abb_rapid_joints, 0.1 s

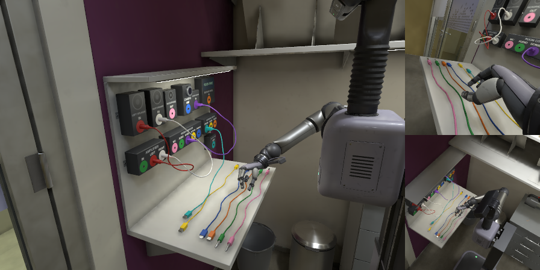R joints 118 91 27 123 -10 -21 -80, 365 -139 63, -1 63 -78, 77 51 40, 7, tips 12 25 105, 13 53 106, 6 36 62, -8 34 56. Torso joints 803. Base. Camera 143 675 534, 42 -86 -30, -90 -43 -4
MoveAbsJ [117.6,91.1,26.7,123.5,-10.3,-20.9,-79.9], vmax, fine, tool0;
g_MoveTo 7.4;
Set_thumb [12.5,25.0,104.5];
Set_index [12.6,53.4,105.7];
Set_middle [5.6,36.5,62.2];
Set_ring [-8.4,33.9,55.7];
Set_torso [803.4];
Set_base [0.0,0.0,0.0];

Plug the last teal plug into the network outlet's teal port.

MoveAbsJ [103.2,78.8,39.4,124.7,18.5,-7.9,-91.1], vmax, fine, tool0;
Set_thumb [12.1,24.5,104.8];
Set_index [12.5,53.3,105.7];
Set_middle [5.6,36.5,62.3];
Set_ring [-8.4,33.9,55.8];
